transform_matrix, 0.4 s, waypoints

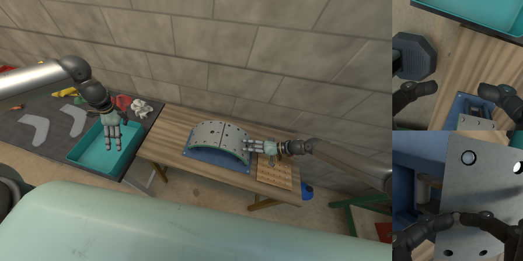R 534 -221 914, 10 81 -58, -18 59 79, 5, tips 0 -14 129, 23 86 142, 0 10 130, -23 87 141. L 434 413 1094, 0 -1 -100, 99 10 0, 45, tips 0 33 129, 23 -103 129, 0 -31 131, -23 -102 130. Base. Head 10 56. Camera 125 13 1649, 55 10 -83, 17 -98 0
right matrix: -0.977 -0.184 0.103 0.534 -0.025 0.587 0.809 -0.221 -0.210 0.789 -0.578 0.914; gripper: 0.005; thumb: 0.000 -0.014 0.129; index: 0.023 0.086 0.142; middle: 0.000 0.010 0.130; ring: -0.023 0.087 0.141
left matrix: -0.103 0.995 0.003 0.434 0.995 0.103 -0.012 0.413 -0.012 0.002 -1.000 1.094; gripper: 0.045; thumb: 0.000 0.033 0.129; index: 0.023 -0.103 0.129; middle: 0.000 -0.031 0.131; ring: -0.023 -0.102 0.130
base: 0.000 0.000 0.000
head: 0.173 0.977

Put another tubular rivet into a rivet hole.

right matrix: -0.978 -0.184 0.103 0.534 -0.025 0.586 0.810 -0.219 -0.209 0.789 -0.578 0.913; gripper: 0.008; thumb: 0.000 -0.015 0.129; middle: 0.000 0.011 0.130
left matrix: -0.103 0.995 0.003 0.435 0.995 0.103 -0.012 0.413 -0.013 0.002 -1.000 1.094; thumb: 0.000 0.032 0.129; ring: -0.023 -0.102 0.129
